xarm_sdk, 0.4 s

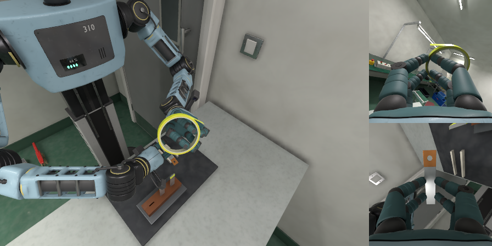R 443 43 198, -25 82 -51, -38 -57 -73, 14, tips 19 -15 129, 19 15 129, -19 15 130, -19 -15 130. L 578 10 424, 76 -47 45, -65 -56 50, 0, tips 19 7 130, 19 -10 130, -19 -12 132, -19 5 130. Base. Camera 713 -178 730, -43 51 -75, 72 70 6
right.set_servo_cartesian([443.4, 42.7, 197.5, -124.8, 27.2, -0.6])
right.set_gripper_position(103)
right.move_thumb(18.5, -15.1, 129.4)
right.move_index(18.6, 14.6, 129.4)
right.move_middle(-18.6, 15.1, 129.6)
right.move_ring(-18.6, -14.7, 129.6)
left.set_servo_cartesian([578.4, 9.6, 424.2, 48.1, -47.4, 91.5])
left.set_gripper_position(4)
left.move_thumb(18.5, 6.6, 130.2)
left.move_index(18.6, -10.0, 129.9)
left.move_middle(-18.6, -11.8, 131.5)
left.move_ring(-18.6, 4.9, 130.0)
base.move(0.0, 0.0, 0.0)

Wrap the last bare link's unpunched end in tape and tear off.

right.set_servo_cartesian([467.8, 5.8, 239.2, -102.3, 16.4, 11.0])
right.set_gripper_position(0)
right.move_thumb(18.5, 2.7, 121.5)
right.move_index(18.6, -14.3, 113.4)
right.move_middle(-18.6, -13.9, 113.6)
right.move_ring(-18.6, 14.2, 113.6)
left.set_servo_cartesian([556.3, 9.9, 424.2, 64.2, -10.7, 68.1])
left.set_gripper_position(0)
left.move_thumb(20.3, -12.5, 120.0)
left.move_index(16.6, 22.8, 105.2)
left.move_middle(-20.6, 19.2, 113.5)
left.move_ring(-20.6, -24.0, 109.0)
